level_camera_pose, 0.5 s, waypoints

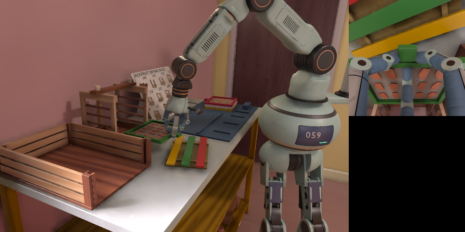R 2 365 971, -13 99 7, -86 -7 -51, 21, tips 0 -20 145, 19 11 145, -11 7 145. Base. Camera 1253, 0 30 96, 100 -2 0
R501591493487599507414493449021t500500500i500500500m500500500 B500500500

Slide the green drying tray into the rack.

R468592511486599508414492449006t500527483i469477475m527483479
